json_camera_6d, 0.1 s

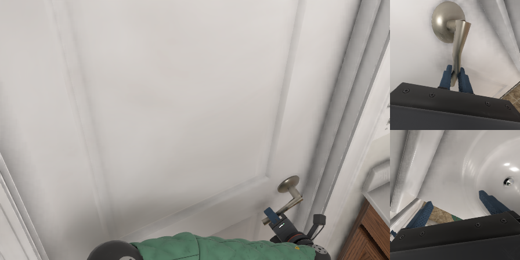R 618 139 1551, -1 58 81, 95 25 -17, 110. L 199 223 1607, -36 -42 83, 50 67 55, 16. Camera 2328, 1 -58 -81
{"right": {"position": [0.618, 0.139, 1.551], "rotation": [0.300, -0.774, 0.557, 0.954, 0.247, -0.170], "gripper": 0.110}, "left": {"position": [0.199, 0.223, 1.607], "rotation": [0.788, -0.615, 0.027, 0.500, 0.665, 0.555], "gripper": 0.016}}

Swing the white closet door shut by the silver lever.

{"right": {"position": [0.618, 0.140, 1.551], "rotation": [0.300, -0.775, 0.556, 0.954, 0.248, -0.170], "gripper": 0.110}, "left": {"position": [0.194, 0.220, 1.592], "rotation": [0.819, -0.550, 0.163, 0.385, 0.737, 0.555], "gripper": 0.000}}
